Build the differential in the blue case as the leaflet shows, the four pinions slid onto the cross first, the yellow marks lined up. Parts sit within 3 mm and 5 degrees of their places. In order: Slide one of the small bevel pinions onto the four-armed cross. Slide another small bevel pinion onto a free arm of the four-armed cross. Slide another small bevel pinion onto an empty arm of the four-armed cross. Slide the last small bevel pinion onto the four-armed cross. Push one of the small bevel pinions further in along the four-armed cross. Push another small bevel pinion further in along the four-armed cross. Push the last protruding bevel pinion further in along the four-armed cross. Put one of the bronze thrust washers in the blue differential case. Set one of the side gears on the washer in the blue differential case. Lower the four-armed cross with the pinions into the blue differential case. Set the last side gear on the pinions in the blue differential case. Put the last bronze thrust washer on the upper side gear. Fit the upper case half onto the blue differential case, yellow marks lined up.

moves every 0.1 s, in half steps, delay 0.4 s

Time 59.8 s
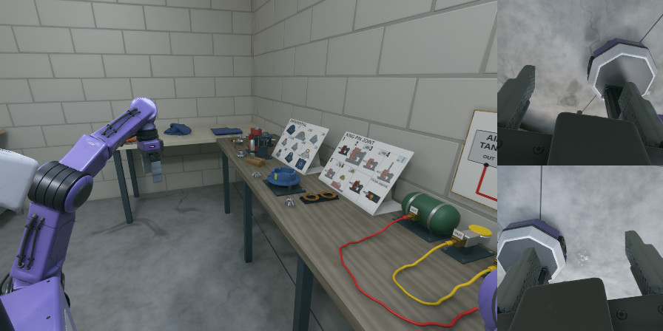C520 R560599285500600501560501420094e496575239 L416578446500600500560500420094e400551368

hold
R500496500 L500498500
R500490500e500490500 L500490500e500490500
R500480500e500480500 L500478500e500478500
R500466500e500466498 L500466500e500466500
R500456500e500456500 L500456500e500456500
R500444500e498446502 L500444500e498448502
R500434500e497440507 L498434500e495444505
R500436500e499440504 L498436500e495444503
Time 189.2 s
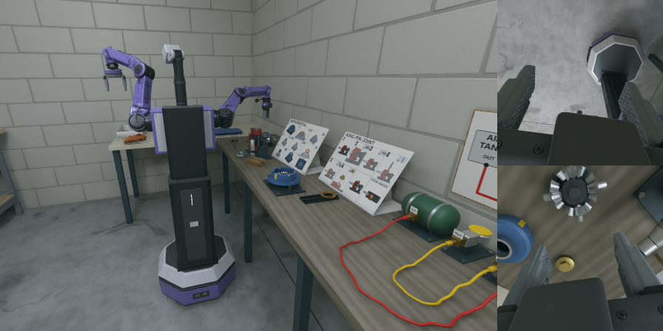C520 R536580759500600500465500406070e483529694 L286519672500600500596500526094e352491627

R499528504
R497556505
R495590507
R494606510
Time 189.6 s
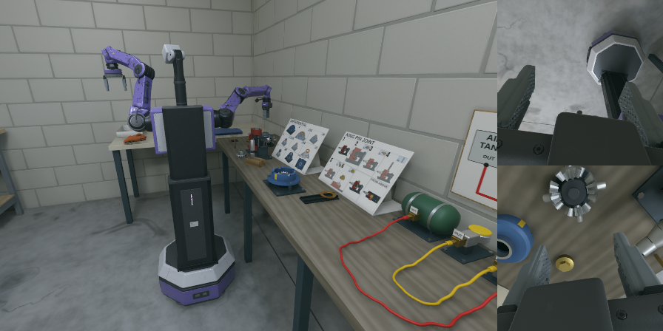C520 R536580759500600500465500406070e483529694 L286518671500600500596500526094e352491627

R496600509
R497582505
R498550500
hold
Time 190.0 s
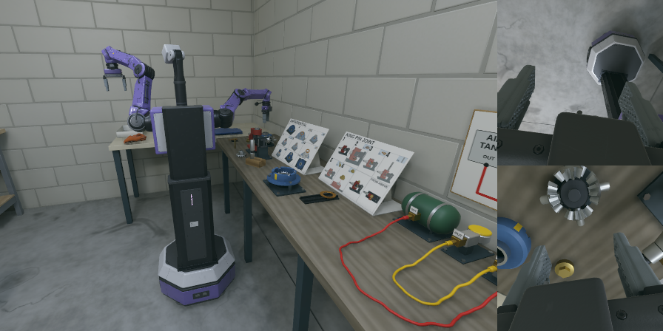C520 R536589760500600500465500406070e482531695 L286518671500600500596500526094e352491627

hold
R500500500
hold
hold
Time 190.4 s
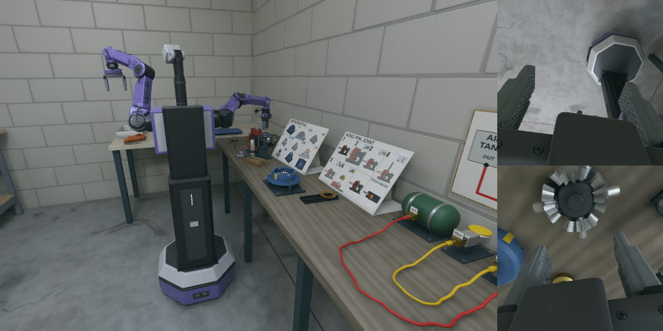C520 R535602761500600500465500406070e481537698 L286518671500600500596500526094e352491627

R517526494500500500460e507522505
R532552487500498500460
R543574482500498500476
R544580484500496500500
R532572487
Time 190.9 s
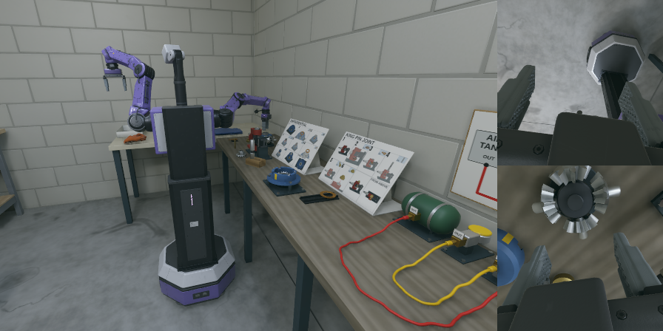C520 R535602761500600500465500406070e480537698 L286518671500600500596500526094e352491627

R519558492
R507540496
R502526500
R500516500
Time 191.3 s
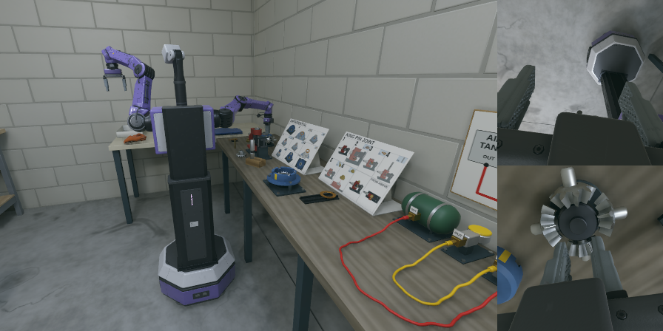C520 R541612758500600500466499406026e484544698 L286518671500600500596500526094e352491627

hold
hold
hold
R500504500500500500474
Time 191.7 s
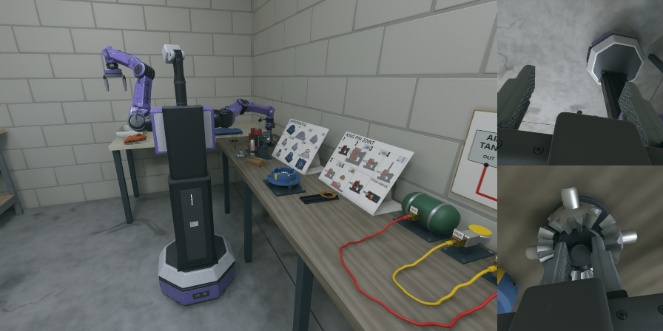C520 R543620757500600500467499406026e486548699 L286518671500600500596500526094e352491627

hold
hold
hold
hold
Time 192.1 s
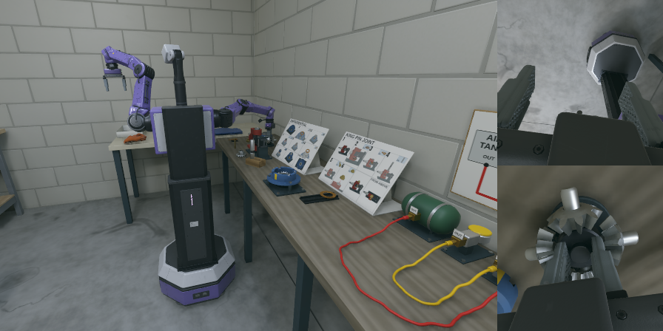C520 R543621757500600500467500406026e486548699 L286518671500600500596500526094e352491627

hold
R500502500
R500498500
R500496500
R500494500
R500492500
R500490500
R500488500
